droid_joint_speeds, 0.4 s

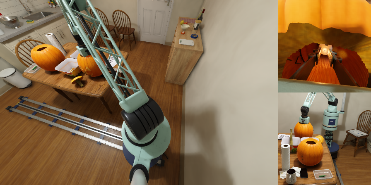R joints 37 53 86 0 41 -12, 744 -533 108, 0 0 -100, -42 -91 0, 33. Torso joints 150. Base. Camera 1 141 808, 16 -55 -82, -96 -29 0

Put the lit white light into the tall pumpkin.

[0.00, 0.00, 0.00, 0.00, 0.00, 0.00, 0.73, 0.000, 0.000, 0.000, 0.000]
